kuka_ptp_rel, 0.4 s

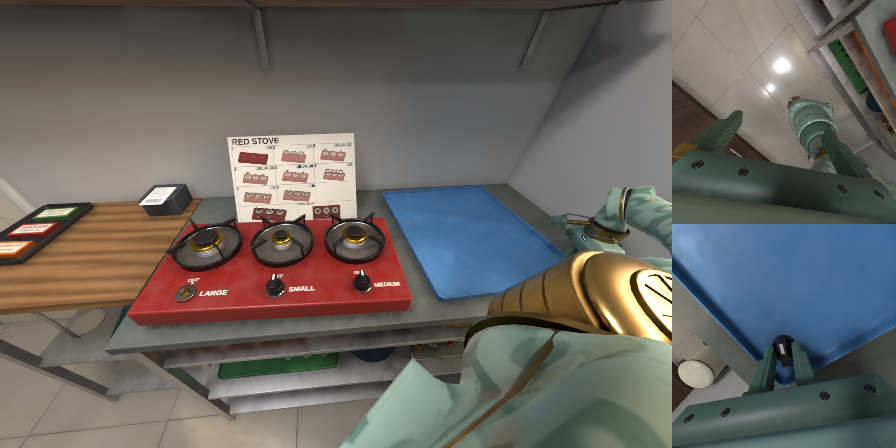R joints 112 119 -115 50 -115 91 -129, 20 -797 31, 0 0 -100, 56 -83 0, 23. L joints 158 73 -130 122 155 -121 86, 357 354 283, 0 0 -100, 0 -100 0, 110. Torso joints 333. Base. Head -41 40. Camera 132 -56 519, 58 -50 -64, -65 -76 0

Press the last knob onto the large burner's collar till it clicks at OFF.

R: PTP_REL {A1 -0.01, A2 0.13, A3 -0.04, A4 0.16, A5 -0.01, A6 -0.07, A7 0.07}
R: GRIP(0.0)
